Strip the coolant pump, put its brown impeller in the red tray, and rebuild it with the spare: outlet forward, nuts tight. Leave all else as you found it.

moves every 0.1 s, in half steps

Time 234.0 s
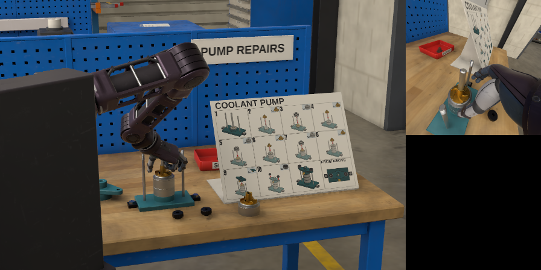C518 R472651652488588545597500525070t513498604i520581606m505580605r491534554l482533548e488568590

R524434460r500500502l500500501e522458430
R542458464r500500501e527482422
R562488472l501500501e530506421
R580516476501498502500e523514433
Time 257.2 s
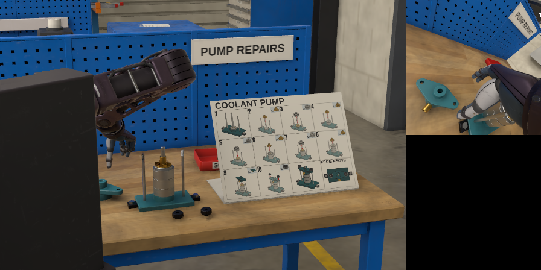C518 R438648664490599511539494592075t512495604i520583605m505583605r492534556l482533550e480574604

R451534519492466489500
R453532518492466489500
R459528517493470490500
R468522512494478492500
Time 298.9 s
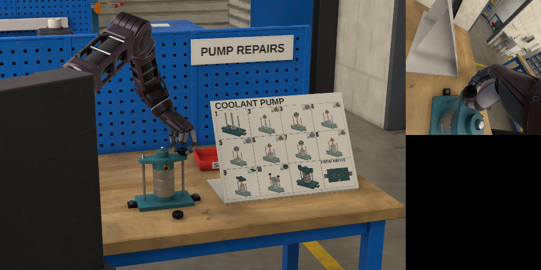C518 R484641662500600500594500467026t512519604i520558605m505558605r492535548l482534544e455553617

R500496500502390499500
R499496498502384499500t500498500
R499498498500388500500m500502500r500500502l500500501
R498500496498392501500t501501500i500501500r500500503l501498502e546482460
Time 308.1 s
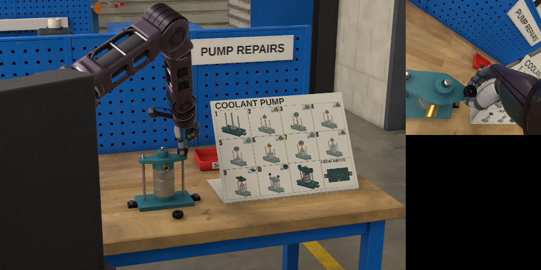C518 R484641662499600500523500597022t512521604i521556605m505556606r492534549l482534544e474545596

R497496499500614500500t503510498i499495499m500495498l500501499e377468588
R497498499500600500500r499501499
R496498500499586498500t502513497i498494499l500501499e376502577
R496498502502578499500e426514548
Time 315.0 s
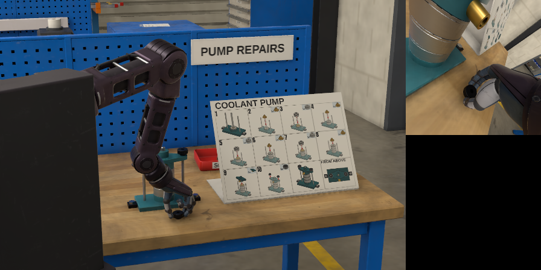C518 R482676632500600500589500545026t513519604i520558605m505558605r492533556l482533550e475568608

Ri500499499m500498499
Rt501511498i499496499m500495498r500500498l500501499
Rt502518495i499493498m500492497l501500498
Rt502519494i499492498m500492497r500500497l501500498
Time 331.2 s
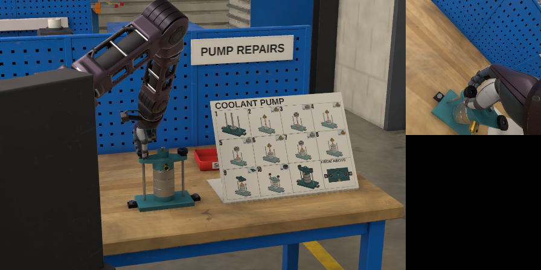C518 R457640654500600500458500591026t513519604i520557606m506558605r492533555l482533550e477544592

R500500500500388500500t500504499i500497499m499498499
R500500500500418500500t501512497i499493498m499495498r500501498l500500498
R497498499500464500500t501520494i499489497m500491497r500500497
R497498499t501521494i498488497m500490497l501500498
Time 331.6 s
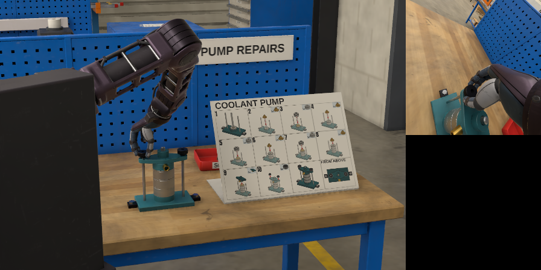C518 R457640654500600500421500561023t514521604i520556605m505557605r492534553l482533549e484555590

Ri498488496m500490496r500500498l501500498
Rt500521493r500500498
R498498501500514500500r500500498l500500498
R498498501500556500500r500500498l500500498
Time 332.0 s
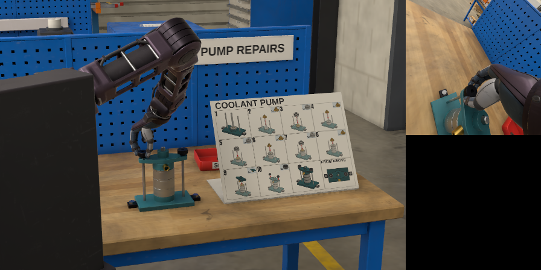C518 R457640654500600500427500568022t513521604i520556605m505556605r492534551l483533546e484554590

R498498501500594500500
R498498501500612500500r500500498l500501498
R498498501502616499500
R498498501502616499500e410450557
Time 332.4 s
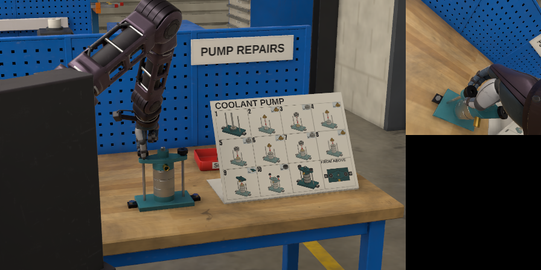C518 R457640654500600500497500600022t511521604i520555605m505557605r492534549l482534544e473542595

R498498501502616499500t503522493i499490497r499501499l500501499
R498498501502616499500
R500498500500614500500t504521494m500490497l500501499e428498552
R500498500500614500500t505519494i498491498m500491497r500501499
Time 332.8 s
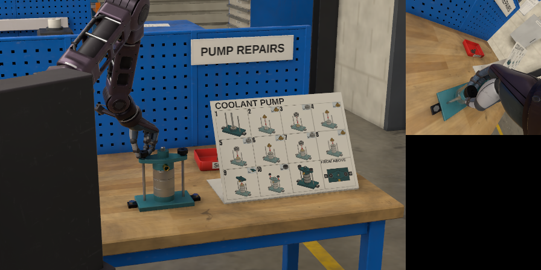C518 R457640655500600500572500569022t510521604i521555605m506557605r491534548l482535543e455537607

R500498500500616500500t505518495i498492498
R499498498500616500500t505517495m499492497r500501499
R497498499498614501500t504515496i498493498m499493498r500501499
R497498499498610501500t504513497i498494498m500494498e484542533
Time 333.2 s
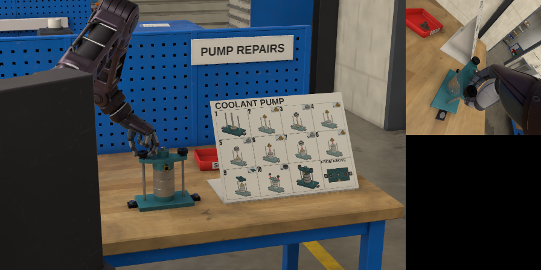C518 R457640654501600500600499493022t512521604i521556605m505557605r492536547l482535543e449543615

R497498499501594502500t502509498i499495499m500496499e477532528
R497498499501558502500t500502500i500499500m500499500e478518518
R497498499501514502500t500498500i500501500m500501500r500499500
R499498498500454500500t500496500i500503500m500503500
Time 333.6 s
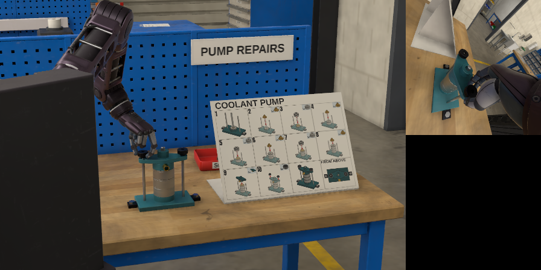C518 R457640655500600500593500464026t512520604i521558606m505559606r492535547l482535543e445547619

R499498498502408499500t500496500i500503500m500503500e489460479
R499498498500386500500e500456470
R499498498500384500500i500503500r500500502l500499502e539470463
R499500498500384500500t501500500r500499503l500499503
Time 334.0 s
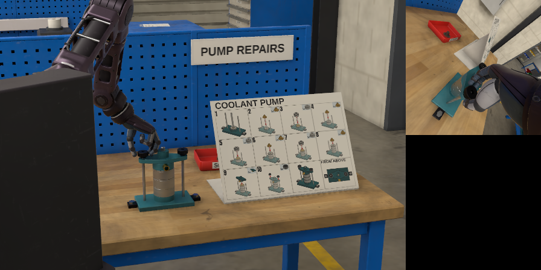C518 R457640655500600500591500542032t511517604i521561606m505561606r492535548l482534544e446539613

R499500498500384500500r500499506l501498503
R498500496500384500500i499500499l500499504
R496500497501384502500l500499503
R499500498501384502500r500500502l500500503
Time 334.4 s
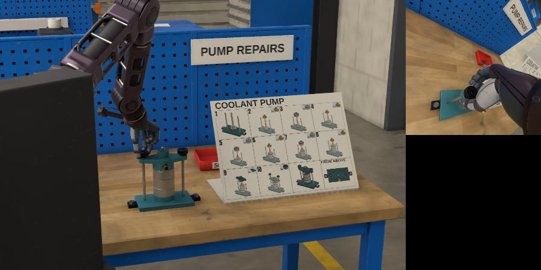C518 R457640655500600500529500596032t512517604i520561605m505561606r492534553l482533548e461538603

R501500497500386500500t500505500i500496500m500494499r500500503
R499500498500386500500r500500502
R499500498502384499500m500495500
R500500500502384499500t500501500i500501500m500499500
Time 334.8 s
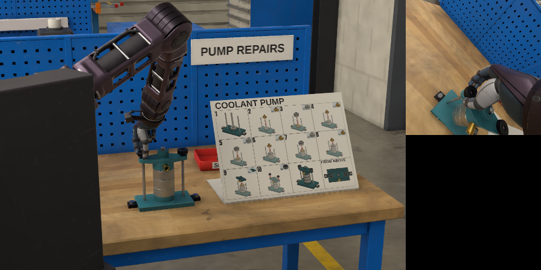C518 R457640654500600500449500586026t513519604i520558605m505558606r492534555l482533550e479546591

R500500500500412500500t500510498i499497500m500496499r500500499l500500499
R498500501500494500500t501518495i499493498m500492496r500500497l501500498
R496498500500572500500t501521494i499490498m500490496
R496496500500612500500t500515496i499494498m500494497l501500498
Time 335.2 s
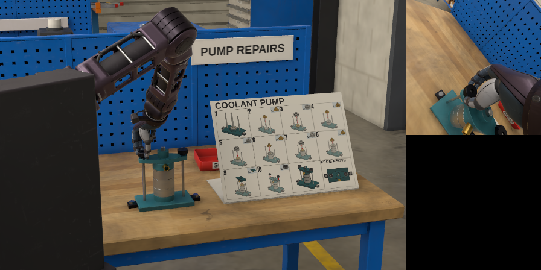C518 R457640654500600500456500590022t511521604i520557605m505556605r492534553l483533548e481549590

R496498500500618500500t502516495i499494498m500493497r500500498l500500498
R496498502500616500500t504519494i499493498m500491497r500500498e407448560
R498498501500616500500t505520494i499492498r500500498l500500498
R496498502502618499500r500500498
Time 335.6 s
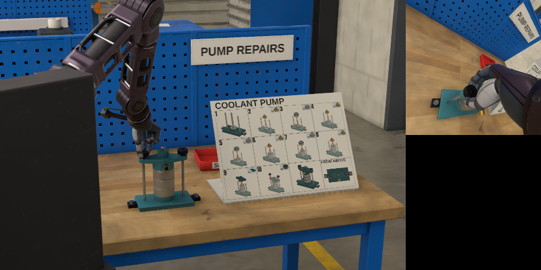C518 R457640654500600500537500593022t511521604i520556605m505556605r492533551l482533546e463538601

R496498502502616499500r500500498l500501498e423498552
R498498501500618500500r500501498
R498498501500618500500
R498498501500616500500
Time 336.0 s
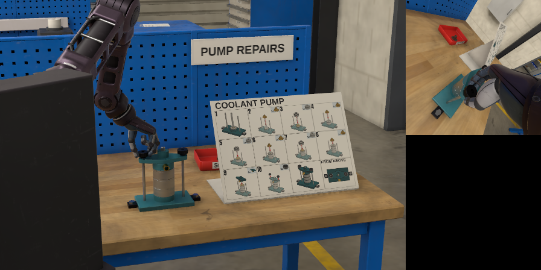C518 R457640654500600500594499535022t511521604i520556605m505556605r492534548l482534544e450539611

R498498501500616500500
R497498499500612500500t505521493r499501499l500501499e486542534
R497498499500594500500t504514497i499495499m500494498r500501499e477534530
R496498500501562502500t501503500i500499500m500499500r501500500l500499500e476520519
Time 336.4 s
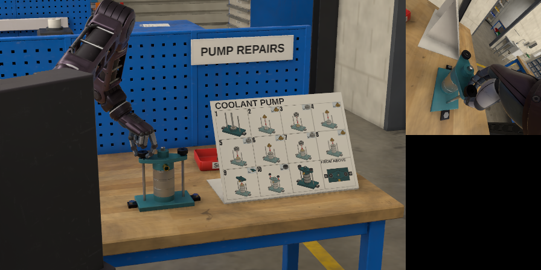C518 R457640654501600499593499464023t512521604i520557605m505557605r492535548l482535543e446546618

R498498501501516502500t499498500i500501500m500501500r500499501l500499501
R498498501501456502500t500496500i500503500m500503500e489480492
R500498500502408499500t500496500i500503500m500503500
R499498498502388499500i500502500e507458471
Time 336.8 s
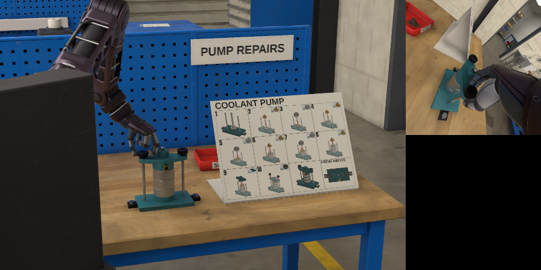C518 R457640655501600500600499502030t511517604i521560605m505560605r492534549l482534544e443542617

R498498496500386500500e546472462
R499498498500386500500t501499500m500501500r500500502l500500502
R499500498500384500500t501500500i500501500r500501504l500500503
R496500497500382500500
